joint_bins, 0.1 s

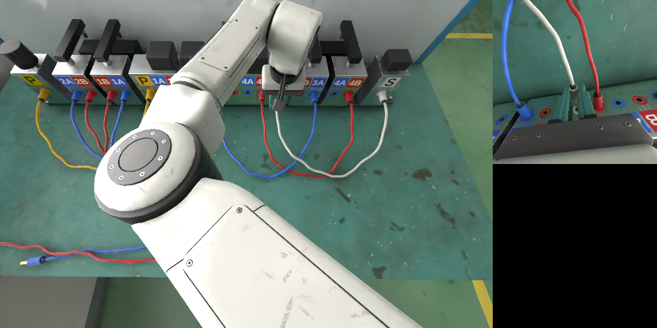R joints -55 75 92 79 -72 -78 -25, 879 111 81, 14 0 -99, 1 100 0, 15. Torso joints 586. Base. Head 0 67. Camera 500 195 541, 39 0 -92, 0 -100 0

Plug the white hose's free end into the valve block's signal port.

130 128 127 124 128 128 130 1 128 128 128 128 128 128
